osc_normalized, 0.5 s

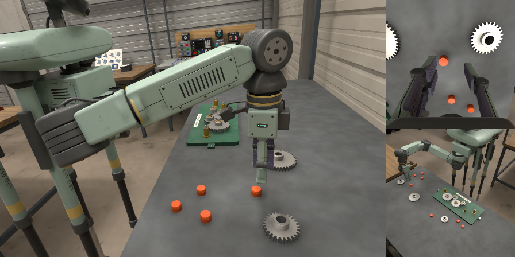R 689 -208 90, 0 1 -100, -16 -99 -1, 47. Base. Camera 639 -640 387, -19 89 -41, 98 16 -11

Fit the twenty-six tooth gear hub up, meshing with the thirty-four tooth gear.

[0.151, -0.478, -0.169, 0.000, 0.000, 0.000, 0.22, 0.000, 0.000, 0.000]
